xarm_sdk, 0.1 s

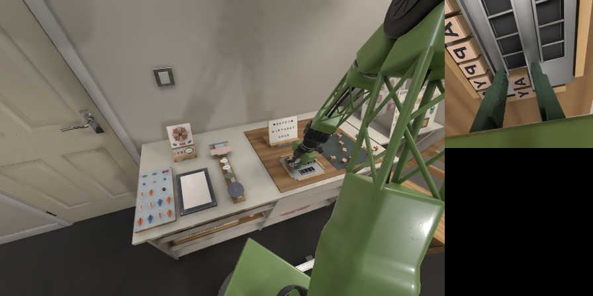R 638 154 21, -5 4 -100, -67 -74 0, 33. Base. Camera 8 237 687, 59 36 -73, 52 -85 0
arm.set_servo_cartesian([637.5, 154.2, 21.2, 179.8, 3.9, -42.0])
arm.set_gripper_position(269)
base.move(0.0, 0.0, 0.0)

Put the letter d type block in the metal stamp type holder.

arm.set_servo_cartesian([637.5, 154.2, 33.2, 179.8, 3.9, -42.0])
base.move(-0.1, 0.1, 0.0)
